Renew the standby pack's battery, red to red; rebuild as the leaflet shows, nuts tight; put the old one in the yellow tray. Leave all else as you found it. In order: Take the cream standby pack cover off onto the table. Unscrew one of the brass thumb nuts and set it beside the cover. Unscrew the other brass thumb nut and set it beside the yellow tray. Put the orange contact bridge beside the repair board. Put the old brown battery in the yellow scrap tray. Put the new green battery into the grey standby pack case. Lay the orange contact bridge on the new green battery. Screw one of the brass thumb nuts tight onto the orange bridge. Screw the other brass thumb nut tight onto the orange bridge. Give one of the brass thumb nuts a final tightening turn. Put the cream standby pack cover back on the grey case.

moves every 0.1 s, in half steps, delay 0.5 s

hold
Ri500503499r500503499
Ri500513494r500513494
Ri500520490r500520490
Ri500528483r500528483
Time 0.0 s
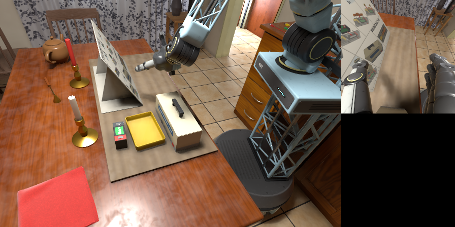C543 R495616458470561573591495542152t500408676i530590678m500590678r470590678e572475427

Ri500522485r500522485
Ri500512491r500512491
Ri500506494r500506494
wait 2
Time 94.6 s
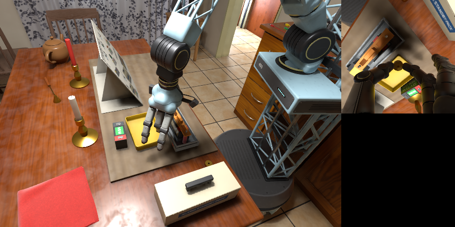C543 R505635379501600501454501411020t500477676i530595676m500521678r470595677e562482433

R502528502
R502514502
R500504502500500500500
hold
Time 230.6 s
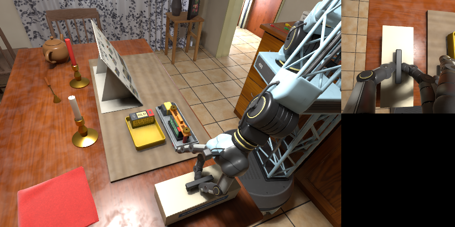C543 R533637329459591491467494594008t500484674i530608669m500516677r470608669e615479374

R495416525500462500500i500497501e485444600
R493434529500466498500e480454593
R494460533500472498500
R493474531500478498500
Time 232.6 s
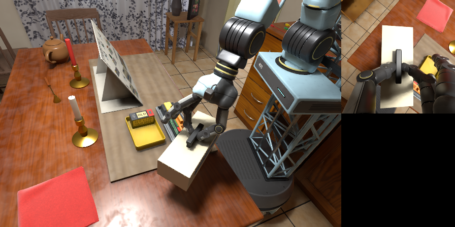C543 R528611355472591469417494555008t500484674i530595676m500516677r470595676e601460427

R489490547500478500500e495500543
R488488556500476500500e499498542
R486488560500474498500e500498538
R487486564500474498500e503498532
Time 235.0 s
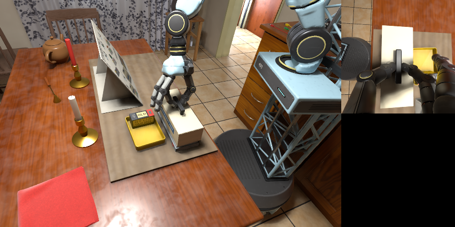C543 R517626405509591459405494468008t500484674i530595676m500516677r470595676e575471464

R500504502
R500508502500502500500
R498510502
R500510502
R500510500
R500510500
R500508500
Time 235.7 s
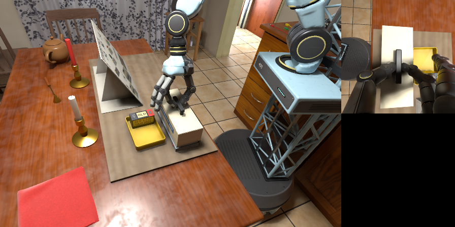C543 R517626405508591459405494469008t500484674i530595676m500516677r470595676e575472464

hold
hold
R500498500
hold
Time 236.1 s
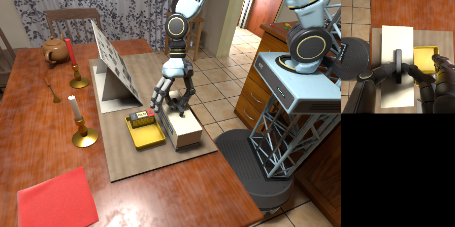C543 R517629405508591459405494469008t500484674i530595676m500516677r470595676e573473465

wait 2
R500500500t500525488m500459477
Rt500509496m500485494
Rt500499500m500499500
Rm500501500
hold
Rt500500499
Rt500498500m500502500
Rt500496500m500503500
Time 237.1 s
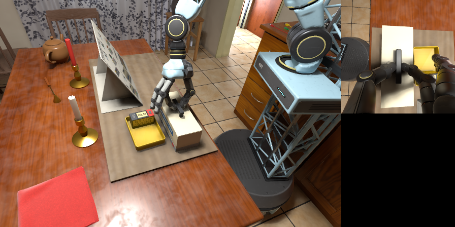C543 R517629405508591459405494469010t500483675i530595676m500516678r470595676e573473465

Rt500496500m500503499
Ri500505497r500505498
R500498500t500498500i500516491m500502500r500517491
R500482500t500498501i500517491r500520489
R502462502t500496501i500521487m500503501r500518488
R508436503t500493501i500515489m500506501r500514490
R513418505t500490500i500511491m500509500r500509492
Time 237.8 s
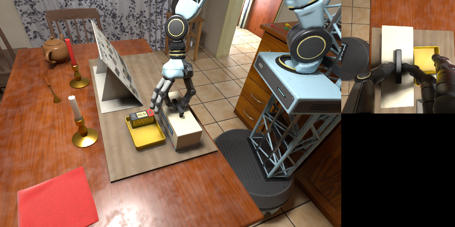C543 R517629405508591459405494469018t500479675i530595676m500520678r470595676e572473465

R517408506t500488500m500511500r500506495
R521412506t500487500m500512500r500503497
R519432504t500489500i500502499m500510500
R512454503m500507500r500501499
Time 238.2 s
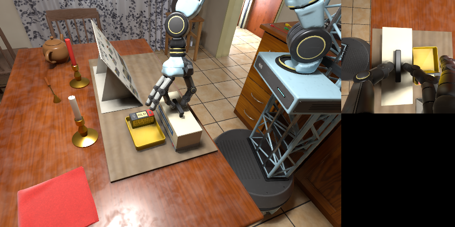C543 R517626405508591459405494469023t500476675i530613666m500522678r470614666e575471465

R506478501
hold
hold
hold
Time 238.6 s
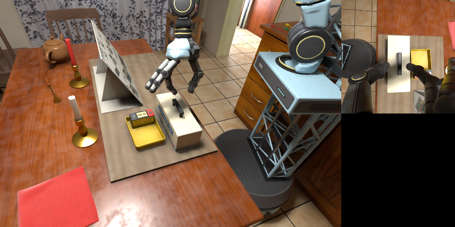C543 R520608406507591459405494469046t500464676i530623658m500534678r470623658e591462462

hold
hold
hold
hold
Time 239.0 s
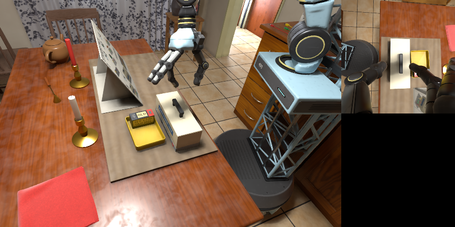C543 R522602407508591459405494469059t500458676i530625657m500540678r470624657e597460460

hold
hold
hold
hold
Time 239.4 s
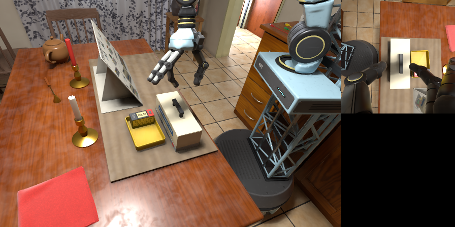C543 R522602407508591459405494469060t500458676i530625657m500540678r470624657e597460460

hold
hold
hold
hold
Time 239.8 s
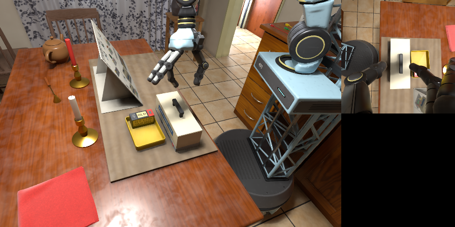C543 R522602407508591459405494469060t500458676i530625657m500540678r470624657e596460460

done
